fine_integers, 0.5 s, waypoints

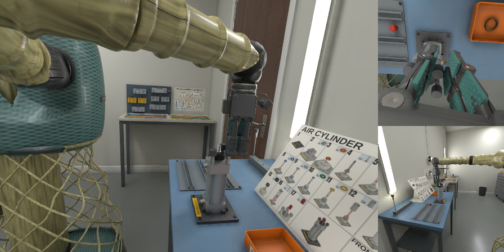R 678 -432 218, 0 0 -100, -24 -97 0, 20. Base. Camera 471 -862 376, 16 96 -22, 99 -15 6
67837,-43236,21782,-31193,3727,44,1977,0,0,0

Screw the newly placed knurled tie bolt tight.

66645,-44466,21812,-25381,18497,51,1195,-1,1,2
